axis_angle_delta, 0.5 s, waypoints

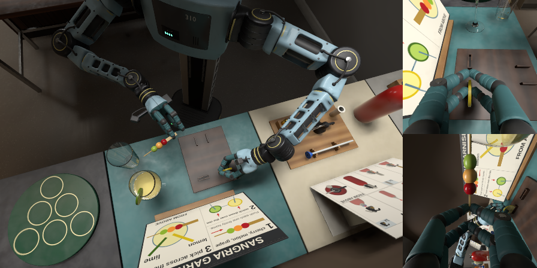R 448 113 231, 51 86 -1, 0 0 -100, 0, tips 18 -6 130, 19 6 130, -19 2 128, -19 -8 129. L 480 309 76, 43 -56 -71, -79 -61 0, 0, tips 19 5 132, 19 -7 132, -19 -9 131, -19 9 131. Camera 620 229 795, -32 -7 -95, -34 94 5

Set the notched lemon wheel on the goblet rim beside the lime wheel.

right thumb: 0.1 2.6 -1.7; index: 0.1 -3.7 -3.0; middle: 0.0 -3.1 -2.7; ring: 0.0 3.4 -2.6
left position: 0.6 -1.0 6.3; rotation: 0.52 0.28 -0.81 1.2; thumb: 0.0 -0.4 -0.2; index: 0.0 0.7 -0.3; middle: 0.0 0.5 -0.2; ring: 0.0 -0.6 -0.2
